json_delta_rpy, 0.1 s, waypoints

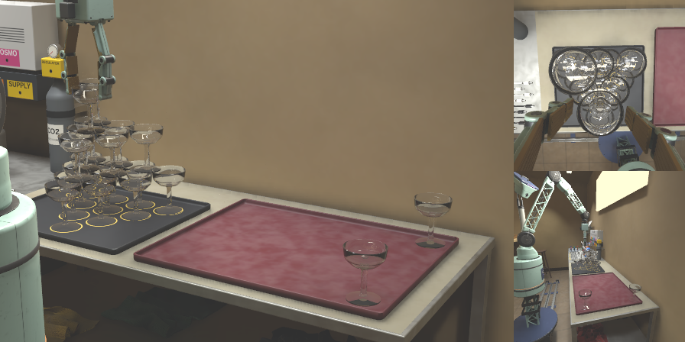R 636 162 1107, 0 0 -100, -25 -97 0, 106. Base. Camera -1003 -1030 1459, 88 40 -27, 42 -91 1

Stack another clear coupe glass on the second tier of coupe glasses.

{"arm": {"position": {"x": -0.2, "y": -1.0, "z": 18.5}, "rotation": {"roll": 0.0, "pitch": -0.2, "yaw": 0.0}}, "base": {"forward": 0.0, "left": -0.1, "turn_left": 0.0}}
